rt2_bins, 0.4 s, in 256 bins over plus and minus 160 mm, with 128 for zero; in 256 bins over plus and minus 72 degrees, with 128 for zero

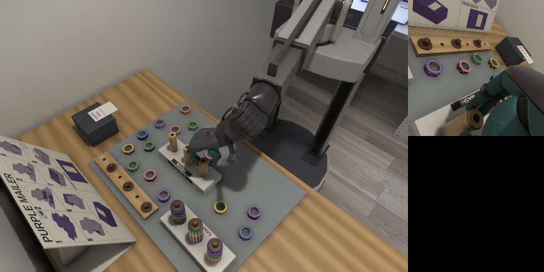R 716 -3 109, -2 0 -100, 38 -92 -1, 26, tips 15 26 122, 25 67 123, 6 68 123, -8 28 64, -17 31 57. Base. Camera 1087 303 805, -49 -41 -77, -62 78 -1

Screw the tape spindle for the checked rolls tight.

0 127 128 128 128 127 207 183 128 129 128 127 129 128 128 128 128 128 129 134 127 128 133 128 128 128
